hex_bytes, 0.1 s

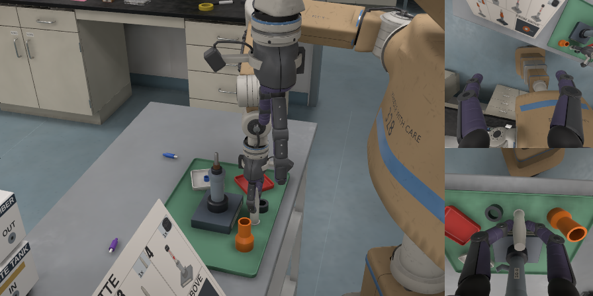R 65 786 991, 0 100 0, -29 0 -96, 16, tips 0 -16 146, 0 17 146. L 61 367 596, 0 100 0, -7 0 100, 126, tips 0 75 146, 0 -74 147. Base. Camera 848, -1 53 85, 100 2 0

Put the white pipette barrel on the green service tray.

800800800800800800FC58007F280B800819810800800800800800800000800800800800800800800800800
